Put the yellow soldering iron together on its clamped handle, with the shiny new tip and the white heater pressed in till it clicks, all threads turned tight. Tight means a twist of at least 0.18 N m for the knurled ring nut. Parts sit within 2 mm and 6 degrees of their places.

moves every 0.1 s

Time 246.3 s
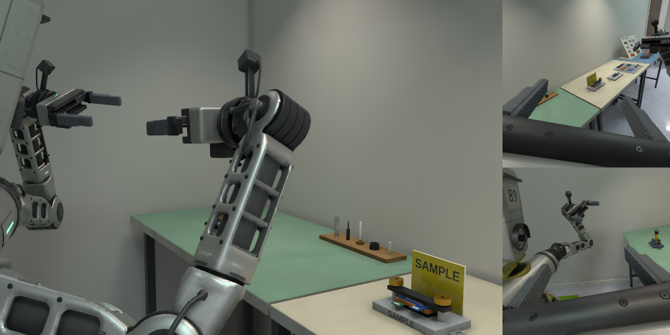C507 R477506454439507579579500561110e481562385 L425501534596508474473535410110e372564573

hold
R500498500 L500498500
R500494500e500494500 L500494500e500494500
R500488500e500488500 L500488500e501488500
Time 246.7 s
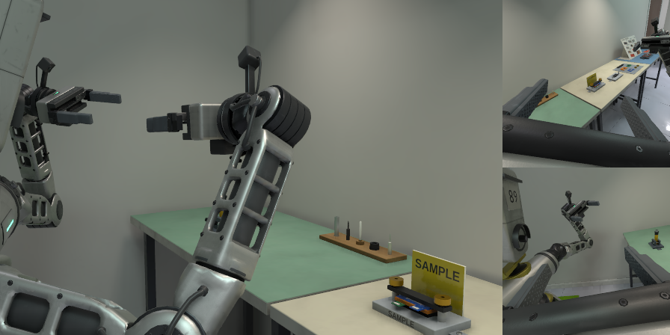C507 R477504454439507579579501561110e481561385 L425499534596508474472534410110e372563573

R500482500e500482500 L500482500e500483500
R500478500e500478500 L500478500e498477500
R500473500e501474501 L500473500e497473501
R500473500e501474501 L500474500e498473501
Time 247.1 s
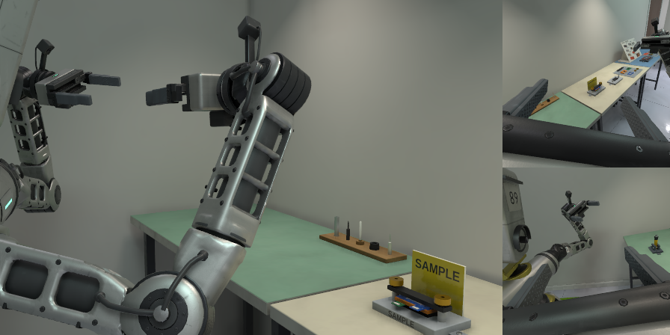C507 R477495454439507579579500561110e481552385 L425490534596508474473534410110e371553574

R500478500e500479500 L500479500e500478500
R500481500e500481500 L500481500e500481500
R500482500e500482500 L500481500e500481500
R500482500e500482500 L500481500e500481500
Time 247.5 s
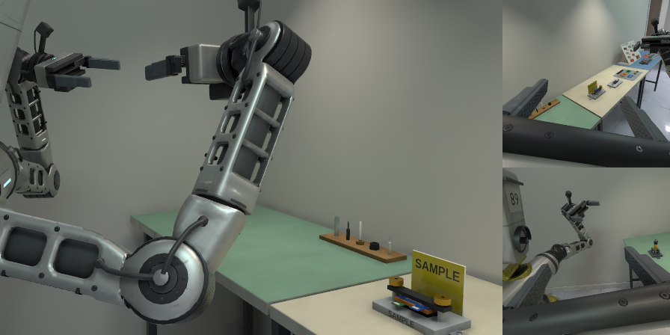C507 R477485454439507579579500561110e481543385 L425480534596508474472535410110e371544574

R500482500e500482500 L500482500e501482500
R500482500e500482500 L500482500e500482500
R500482500e500482500 L500482500e500482500
R500483500e500482500 L500482500e500483500
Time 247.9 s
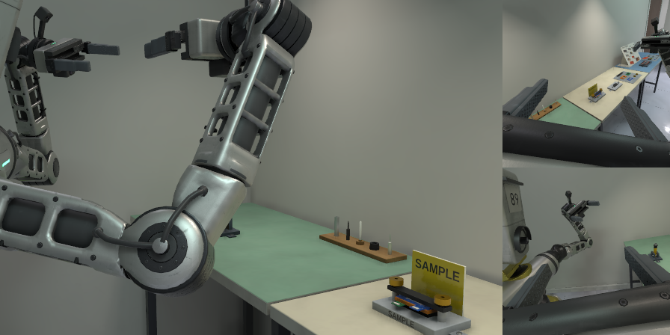C507 R477477454439507579579500561110e481535385 L425472534596508474472535410110e371536574

R500482500e500482500 L500482500e500482500
R500483500e500482500 L500483500e501483500
R500482500e500482500 L500483500e501483500
R500483500e499483499 L500483500e501483499
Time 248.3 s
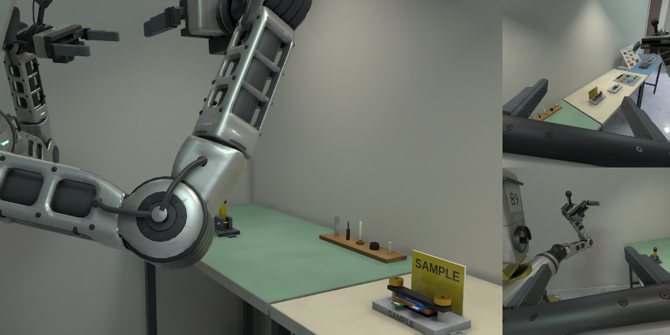C507 R477470454439507579579500561110e481527385 L425465534596508474472534410110e371529574

R500480500e500480500 L500480500e500480500
R500481500e500481500 L500481500e500481500
R500484500e499483500 L500484500e501484499
R500489500e498488498 L500489500e505489498
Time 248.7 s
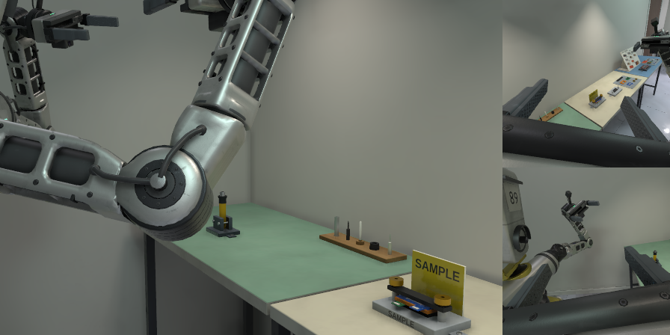C507 R477462454439507579579500561110e481520385 L425457534596508474472534410110e371521574

L500495500
hold
hold
hold
hold
